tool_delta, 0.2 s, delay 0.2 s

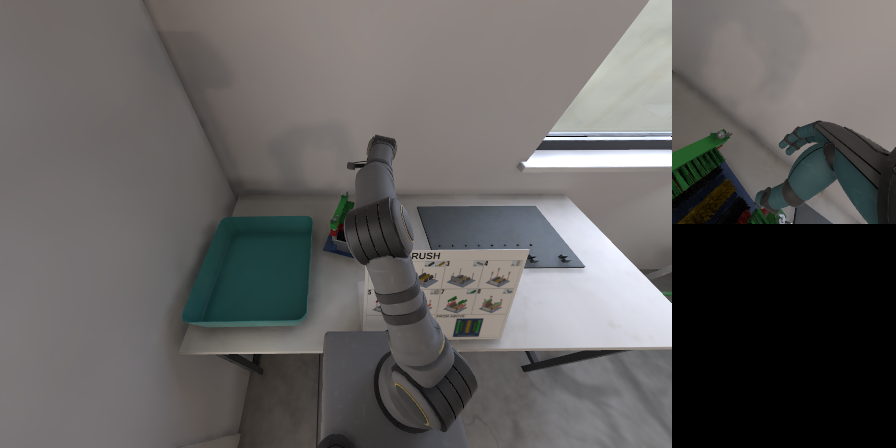R 117 502 618, 0 100 0, 13 0 99, 59, tips 13 3 105, 20 75 106, 5 76 106. Base. Head 0 50. Camera 748, 0 77 64, 100 0 0

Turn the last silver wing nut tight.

done
